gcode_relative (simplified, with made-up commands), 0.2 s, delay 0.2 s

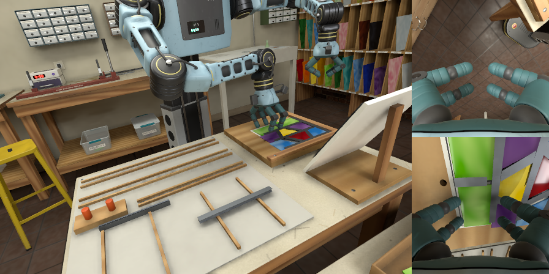R 378 21 880, 15 -4 -99, 96 -25 16, 55, tips 19 -35 119, 19 36 119, -19 36 119, -19 -36 119. L 398 332 979, 0 0 -100, -86 -51 0, 20, tips 19 18 109, 19 -18 109, -19 -18 109, -19 18 109. Base. Camera 818 -554 1211, -74 52 -43, 62 77 -13

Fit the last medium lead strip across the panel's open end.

T1 G91 G1 X-0.4 Y0.0 Z0.6 A0.0 B0.0 C0.0 S57.1
